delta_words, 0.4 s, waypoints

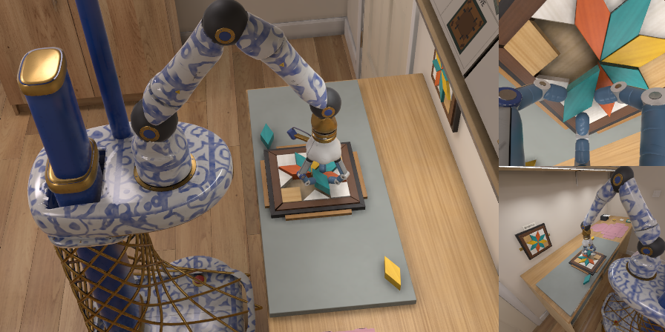R 93 1365 1290, -3 100 -2, 89 3 45, 35, tips 0 -28 133, 21 13 132, -20 13 132. Base. Camera 2230, -5 71 70, 100 7 0

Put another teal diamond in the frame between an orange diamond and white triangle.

R down 6 away 2 close 15t500505498i498497498m501496498 B500500500
